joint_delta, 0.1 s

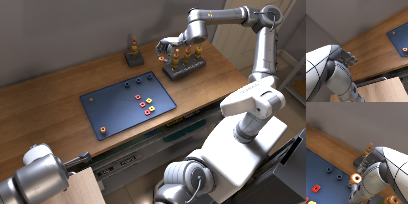R joints 101 79 -81 115 -95 57 -105, 568 -152 201, 2 35 -94, 100 -5 1, 14, tips 16 29 122, 18 71 124, 7 48 72, -11 45 64. L joints 124 129 -86 108 -75 90 -172, 359 505 324, 0 0 -100, -100 0 0, 104, tips 9 10 133, 25 -112 135, 6 -113 135, -11 -113 131. Torso joints 556. Camera 33 485 967, 39 -45 -80, -69 -72 6

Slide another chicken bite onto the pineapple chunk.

R493577491489555489410486t500504500i500497499m500500500r500500500 L500501499502499499500500 T501
